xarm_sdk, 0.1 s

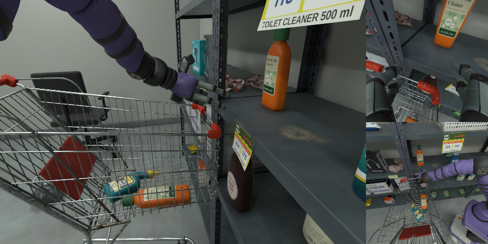R 751 43 1007, 73 -46 -50, -43 -89 17, 100, tips 18 -58 147, 18 58 147, -18 58 146, -18 -59 146. Camera 187 -272 1204, 73 56 -39, 60 -80 -4
arm.set_servo_cartesian([750.7, 42.6, 1007.5, 160.9, -57.8, -9.6])
arm.set_gripper_position(677)
arm.move_thumb(18.3, -58.3, 146.8)
arm.move_index(18.4, 58.1, 146.5)
arm.move_middle(-18.4, 58.0, 146.5)
arm.move_ring(-18.4, -58.6, 146.3)

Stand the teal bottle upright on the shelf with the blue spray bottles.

arm.set_servo_cartesian([725.0, 85.6, 988.1, 161.7, -50.1, -8.5])
arm.set_gripper_position(678)
arm.move_thumb(18.3, -58.5, 146.7)
arm.move_index(18.4, 58.5, 146.5)
arm.move_middle(-18.4, 58.3, 146.4)
arm.move_ring(-18.4, -58.9, 146.2)
